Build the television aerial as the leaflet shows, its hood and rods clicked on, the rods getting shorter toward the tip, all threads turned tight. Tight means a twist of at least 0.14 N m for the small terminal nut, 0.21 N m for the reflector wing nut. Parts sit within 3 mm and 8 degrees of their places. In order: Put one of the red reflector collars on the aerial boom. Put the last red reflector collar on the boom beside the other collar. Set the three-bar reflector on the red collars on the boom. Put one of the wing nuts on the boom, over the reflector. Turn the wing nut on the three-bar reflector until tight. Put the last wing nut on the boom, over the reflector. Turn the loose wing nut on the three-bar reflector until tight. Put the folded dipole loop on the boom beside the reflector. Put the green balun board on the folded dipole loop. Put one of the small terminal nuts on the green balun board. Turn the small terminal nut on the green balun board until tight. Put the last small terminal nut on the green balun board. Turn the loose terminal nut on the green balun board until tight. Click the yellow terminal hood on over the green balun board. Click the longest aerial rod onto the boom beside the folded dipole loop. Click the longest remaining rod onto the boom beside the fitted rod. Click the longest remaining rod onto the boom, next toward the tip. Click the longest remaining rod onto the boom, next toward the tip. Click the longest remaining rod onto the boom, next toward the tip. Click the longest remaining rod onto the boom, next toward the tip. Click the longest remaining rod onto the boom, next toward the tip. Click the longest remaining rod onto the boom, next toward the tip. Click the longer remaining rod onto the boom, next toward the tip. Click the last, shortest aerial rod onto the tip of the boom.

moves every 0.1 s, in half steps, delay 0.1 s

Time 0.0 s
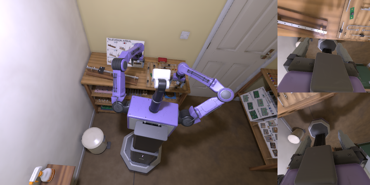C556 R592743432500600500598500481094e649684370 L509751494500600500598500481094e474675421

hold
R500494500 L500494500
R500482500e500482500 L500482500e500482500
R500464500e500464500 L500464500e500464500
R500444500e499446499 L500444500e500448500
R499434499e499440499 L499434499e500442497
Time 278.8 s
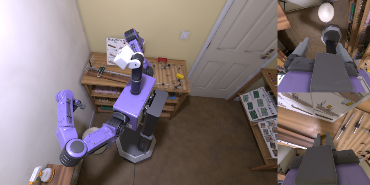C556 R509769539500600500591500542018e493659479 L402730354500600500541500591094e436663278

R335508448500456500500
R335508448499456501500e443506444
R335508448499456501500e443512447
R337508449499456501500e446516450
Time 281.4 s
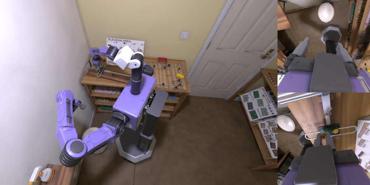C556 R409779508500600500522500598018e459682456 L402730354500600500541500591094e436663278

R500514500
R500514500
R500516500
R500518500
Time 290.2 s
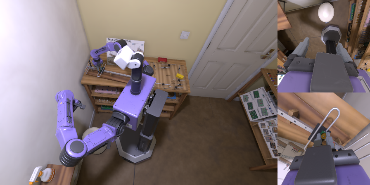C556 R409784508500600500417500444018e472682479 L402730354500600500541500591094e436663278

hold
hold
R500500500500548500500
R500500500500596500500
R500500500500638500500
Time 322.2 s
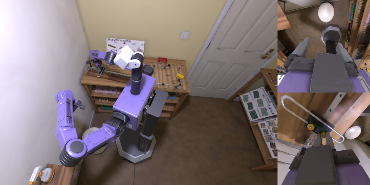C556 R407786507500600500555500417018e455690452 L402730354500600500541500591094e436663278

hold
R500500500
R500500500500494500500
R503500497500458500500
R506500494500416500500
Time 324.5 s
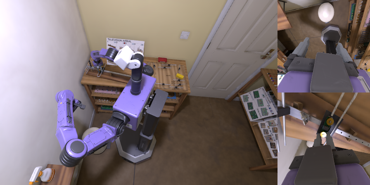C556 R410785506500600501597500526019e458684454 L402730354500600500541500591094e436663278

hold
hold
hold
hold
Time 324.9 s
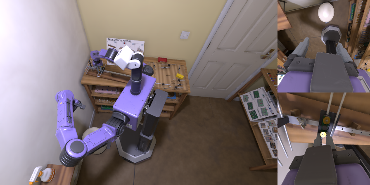C556 R409785506500600500599500516019e458685454 L402730354500600500541500591094e436663278

R500500500500502500510
R500500500500502500507
hold
hold
hold
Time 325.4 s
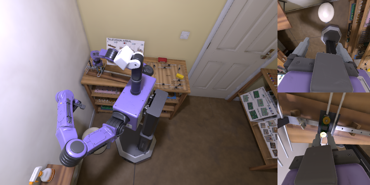C556 R409785506500600500599500515026e458685454 L402730354500600500541500591094e436663278

hold
R503474500
R513450502
R538438505500496500500
R573448507500492500503e524434482
R613470513500488500500
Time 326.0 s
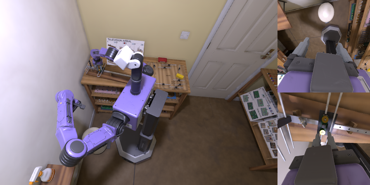C556 R411780506500600501599500516026e459680453 L402730354500600500541500591094e436663278

R643490518499484499500
R661502520499482499500
R669508520499482499500
R671510518499482499500e553444532
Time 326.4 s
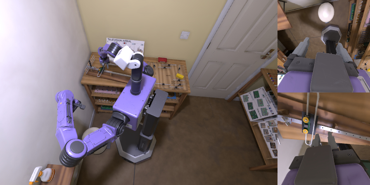C556 R434777509500600500597500524029e467666454 L402730354501600500541500591094e436663278

R674512518499482499504e557450539
R674512518500482500500e561456546
R671512518500482500500e570460555
R671512518500482500500
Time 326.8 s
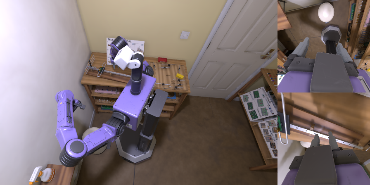C556 R457778512499600500595501533033e474660458 L402730354501600500541500591094e436663278

R671512518500480497500
R672512520500480497500
R671512518500480497504
R671512518501482499500
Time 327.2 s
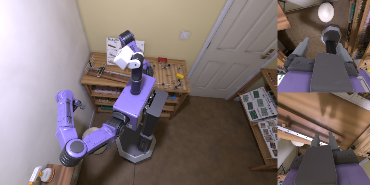C556 R484780515499600500591501542033e487655469 L402730354500600500541500591094e436663278

R672512517501482499500
R674512513500482497500
R674512510500482497500e607502544
R674512504499482499500e608506537
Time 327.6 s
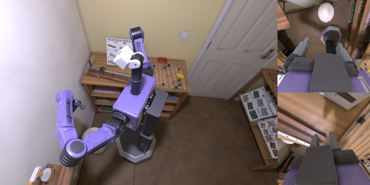C556 R514782518499600500585501553037e509653480 L402730354500600500541500591094e436663278

R674514499501482499504e607510530
R675514494501482499500e594516526
R674514490500482497500e576522527
R676512489500482497500e559530529
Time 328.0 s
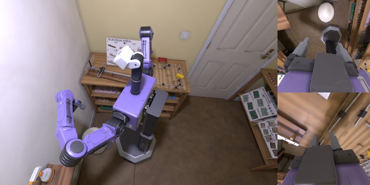C556 R541784518499600500579501561041e525655485 L402730354501600500541500591094e436663278

R674512487500482497503e548538535
R674512487501482499500e540550539
R674510487501480499500e536560546
R674510487501480499500e533574551
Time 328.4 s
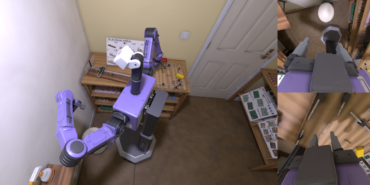C556 R564786516499600500574501567044e531659489 L402730354500600500541500591094e436663278

R674510487501480499500e533588554
R674512487500480497500e539604554
R674510487501480499504e550612546
R673510486501482499500e563622536
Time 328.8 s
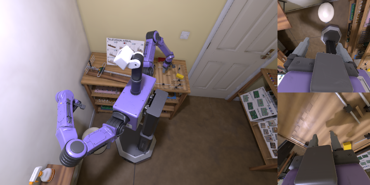C556 R591788514499600499567501575044e536672497 L402730354500600500541500591094e436663278

R671510484501482499500e576624521
R666512484503482497500e580630508
R652512487503482497500
R616518491501486499500
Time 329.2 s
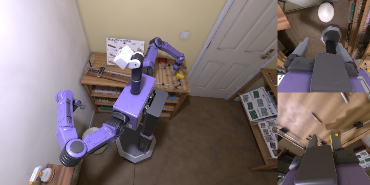C556 R621790512499600500558501582048e551697501 L402730354500600500541500591094e436664278

R576522493
R541522496
R518516499
hold
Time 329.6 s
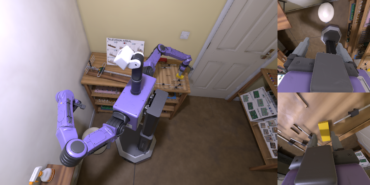C556 R633793510499600500554501584048e557706499 L402730354500600500541500591094e436663278

hold
R501500501
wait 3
R500510500500498500500
R500520500
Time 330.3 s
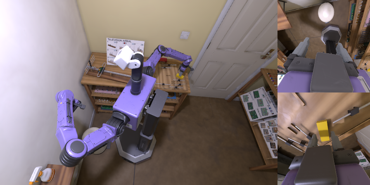C556 R635794511500600500554500584048e558707499 L402730354500600500541500591094e436663278

R500534500
R500542500
R501542499
R500536500
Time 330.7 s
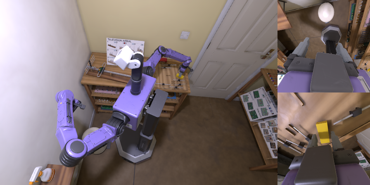C556 R635799511499600500553500585048e559710498 L402730354500600500541500591094e436663278

R499526499
R499516499
R500508500
hold
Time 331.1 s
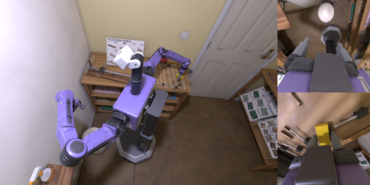C556 R635803510500600500553500585048e560712498 L402730354500600500541500591094e436663278

hold
hold
R500500500500500500460
R500500500500500500460
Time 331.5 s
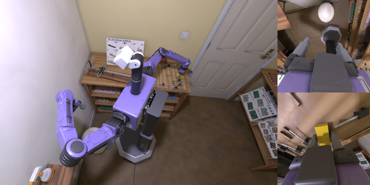C556 R635803511500600500553500585048e560712498 L402730354500600500541500591094e436663278

R500500500500500500461
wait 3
R499472499
R494442500
R469416502501504499500
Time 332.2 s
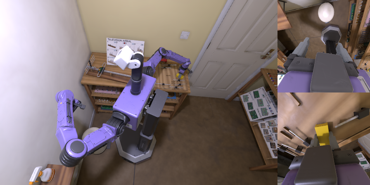C556 R635802510500600500553500585035e559710498 L402730354500600500541500591094e436663278

R438410505500508500500
R394428508500514500500
R358450512499520501500
R336472514499524501500
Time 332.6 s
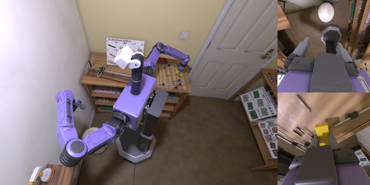C556 R625789511501600501557499582035e548694502 L402730354500600500541500591094e436663278

R326482516497526503500
R323486513497528503500
R323486513497528503500
R323486513499528501500
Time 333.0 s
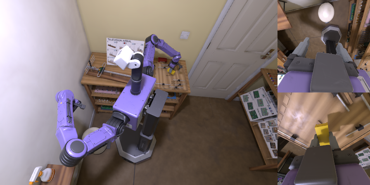C556 R602786514501600501567499574035e534682502 L402730354500600500541500591094e436663278

R323486513499528501500
R323488513499528501500
R323488513499526501500
R323488513499526501500e382464447
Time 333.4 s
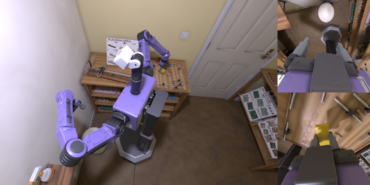C556 R571783516500600501579499562035e512669495 L402730354500600500541500591094e436663278

R324486514499528501500e382470439
R324486511499528501500e385478433
R324488508499528501500e392482426
R325488506499528501500e399486419
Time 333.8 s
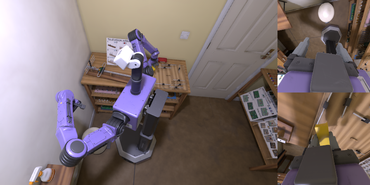C556 R544781518501600501587499549035e493665485 L402730354500600500541500591094e436663278

R325488503499528501500e405492414
R325486500499528501500e411496411
R323486496499528501500e418500407
R322486494500528503500e427504407
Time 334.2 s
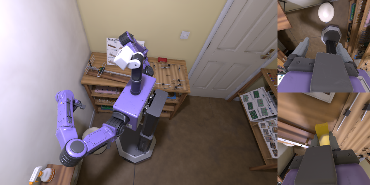C556 R517779519501600500593499536035e478664471 L402730354500600500541500591094e436663278

R322488491500528503500e435510410
R323486490500528503500e442514414
R323486490500528500500
R323486490500528500500
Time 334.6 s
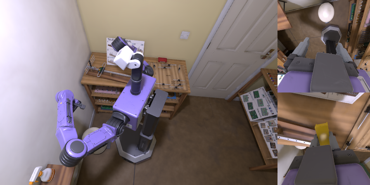C556 R493777518500600500597500523035e471665460 L402730354500600500541500591094e436663278

R322488489499528501500
R323488490499528501500e484510466
R323488490500528503500e492506486
R322486491500528503500e497506500
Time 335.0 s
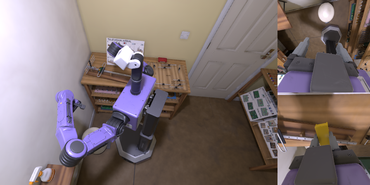C556 R462775516501600500600499506035e464669450 L402730354500600500541500591094e436663278

R322484491501530501500
R322484491501528501500
R326486490501528501500
R338492490500526503500
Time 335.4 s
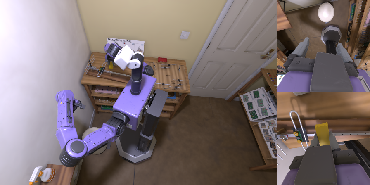C556 R438773515501600500600499492035e463672450 L402730354500600500541500591094e436663278

R356500492500524503500
R395516495
R434530497
R468532498
